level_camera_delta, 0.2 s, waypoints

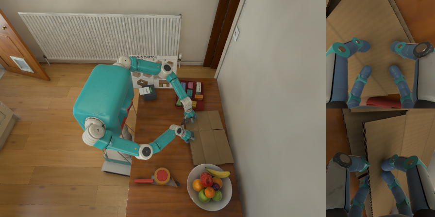R 239 1346 625, 65 76 6, 60 -46 -65, 14, tips 0 -17 119, 11 0 118, 0 11 118, -14 0 119. L 246 1351 788, 28 94 -18, -93 22 -29, 43, tips 0 28 123, 29 0 123, 0 -29 123, -28 0 123. Base. Camera 2129, 1 83 56, 100 -1 0

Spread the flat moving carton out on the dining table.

R498503500500500501486t500518487i473500478m500473477r531500474 L497511500500500500510t500510503i500500500m500500500r495500503 B500500500
